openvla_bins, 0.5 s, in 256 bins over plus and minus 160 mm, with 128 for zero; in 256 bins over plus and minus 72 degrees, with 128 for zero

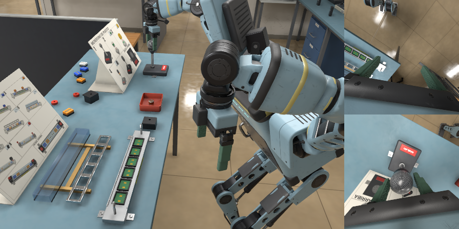R -115 -384 1656, -3 83 55, 50 49 -71, 63. L 89 75 673, -2 84 55, 28 53 -80, 110. Base. Camera 1604, 1 -84 -55

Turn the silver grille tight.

129 128 128 131 42 71 146 128 128 128 128 128 128 255 128 128 128
